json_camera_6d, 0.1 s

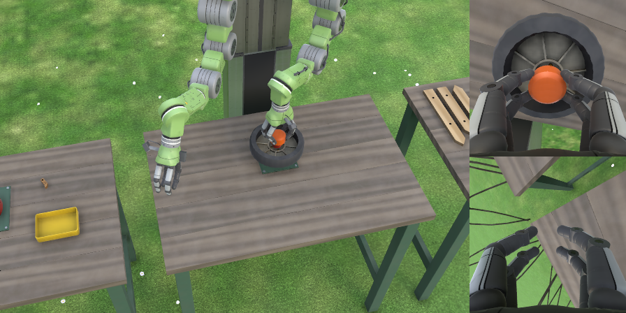R -219 98 1736, -14 91 40, 25 -36 90, 28, tips 18 -22 147, 18 22 147, -18 21 147, -18 -22 147. L 157 -74 1959, 1 64 77, -89 36 -29, 36, tips 19 25 146, 18 -27 146, -18 -29 146, -18 28 146. Base. Camera 1593, 0 -63 -77
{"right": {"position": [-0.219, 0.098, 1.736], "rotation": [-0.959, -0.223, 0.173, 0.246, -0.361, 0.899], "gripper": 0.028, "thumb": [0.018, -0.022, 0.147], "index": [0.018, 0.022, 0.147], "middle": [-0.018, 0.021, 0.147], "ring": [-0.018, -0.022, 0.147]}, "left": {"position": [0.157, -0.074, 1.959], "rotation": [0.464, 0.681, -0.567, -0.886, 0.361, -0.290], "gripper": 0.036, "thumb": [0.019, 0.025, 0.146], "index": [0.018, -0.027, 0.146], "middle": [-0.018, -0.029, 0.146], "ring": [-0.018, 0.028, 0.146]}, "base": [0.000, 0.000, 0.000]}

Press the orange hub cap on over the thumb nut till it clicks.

{"right": {"position": [-0.219, 0.098, 1.736], "rotation": [-0.959, -0.223, 0.173, 0.246, -0.361, 0.899], "gripper": 0.028, "thumb": [0.018, -0.022, 0.147], "index": [0.018, 0.022, 0.147], "middle": [-0.018, 0.021, 0.147], "ring": [-0.018, -0.023, 0.147]}, "left": {"position": [0.156, -0.073, 1.961], "rotation": [0.464, 0.683, -0.564, -0.886, 0.362, -0.290], "gripper": 0.021, "thumb": [0.018, 0.004, 0.138], "index": [0.018, 0.005, 0.132], "middle": [-0.018, 0.004, 0.133], "ring": [-0.018, -0.006, 0.133]}, "base": [0.000, 0.000, 0.000]}
